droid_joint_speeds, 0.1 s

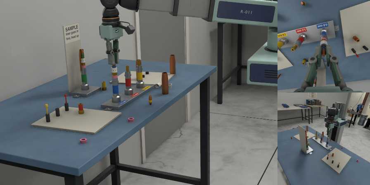R joints -33 99 108 109 0 -99 45, 610 366 1017, 0 0 -100, 21 98 0, 10. Torso joints 651. Camera -205 1782 1388, 43 -85 -29, -90 -44 -5

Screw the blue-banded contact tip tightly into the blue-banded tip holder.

[0.00, -0.02, 0.000, 0.000, 0.01, 0.01, 2.04, 1.00, 0.000]
